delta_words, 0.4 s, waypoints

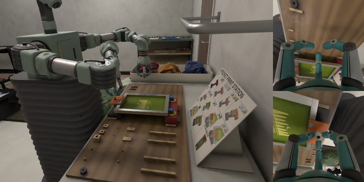R -144 379 887, 1 100 0, -87 1 49, 20, tips 0 -19 146, 16 10 146, -14 9 146. L 33 380 1144, 0 100 0, 86 0 51, 26, tips 0 21 132, 18 -10 132, -18 -10 132. Base. Camera 521, -2 39 92, 100 6 0

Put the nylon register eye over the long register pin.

R left 4 away 25 cw 1 close 15t500510495i489490494m510493495 L near 1 tipaway 0 open 1t500500500i500500500m500500500 B500500500
